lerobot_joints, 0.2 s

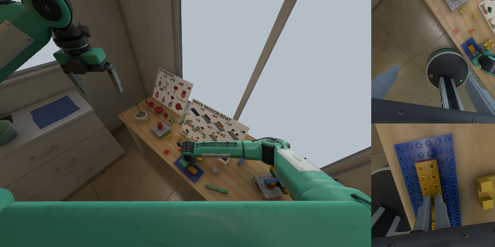R joints 51 20 -96 95 50 -77 35, 431 -17 51, 1 -1 -100, 74 -67 1, 6. L joints 94 55 -65 113 104 -115 61, 488 286 578, 0 0 -100, 0 -100 0, 110. Torso joints 790. Base. Camera 127 0 827, 64 0 -77, 0 -100 0
{"right_j1.pos": 50.9, "right_j2.pos": 19.9, "right_j3.pos": -95.7, "right_j4.pos": 95.5, "right_j5.pos": 50.2, "right_j6.pos": -77.0, "right_j7.pos": 34.8, "right_grip.pos": 5, "left_j1.pos": 94.1, "left_j2.pos": 55.3, "left_j3.pos": -64.8, "left_j4.pos": 113.1, "left_j5.pos": 104.3, "left_j6.pos": -115.0, "left_j7.pos": 61.5, "left_grip.pos": 100, "t1.pos": 790.2, "forward.pos": 0.0, "left.pos": 0.0, "turn_left.pos": 0.0}

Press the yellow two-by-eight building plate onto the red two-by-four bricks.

{"right_j1.pos": 49.8, "right_j2.pos": 19.3, "right_j3.pos": -96.3, "right_j4.pos": 93.0, "right_j5.pos": 49.5, "right_j6.pos": -75.3, "right_j7.pos": 34.0, "right_grip.pos": 7, "left_j1.pos": 94.2, "left_j2.pos": 55.1, "left_j3.pos": -64.9, "left_j4.pos": 112.5, "left_j5.pos": 104.2, "left_j6.pos": -115.2, "left_j7.pos": 61.1, "left_grip.pos": 100, "t1.pos": 788.3, "forward.pos": 0.2, "left.pos": 0.2, "turn_left.pos": 0.0}
